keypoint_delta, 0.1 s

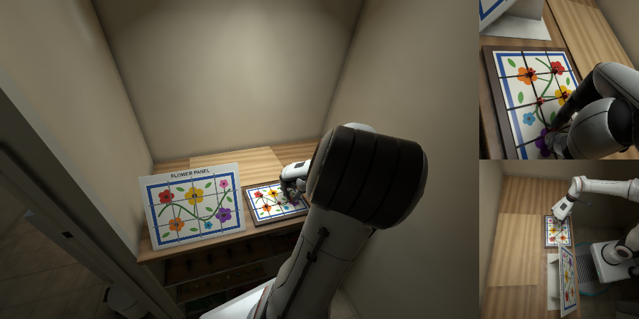R 225 609 510, 10 99 -7, -84 12 53, 0, tips 22 54 176, 23 80 178, 10 64 89, -14 61 80, -31 60 72. Base. Camera 1517, 0 62 79, 100 0 0

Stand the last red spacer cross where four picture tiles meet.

R507501495492502506484500511t501512496i501488496m500500500r500500500l501500500
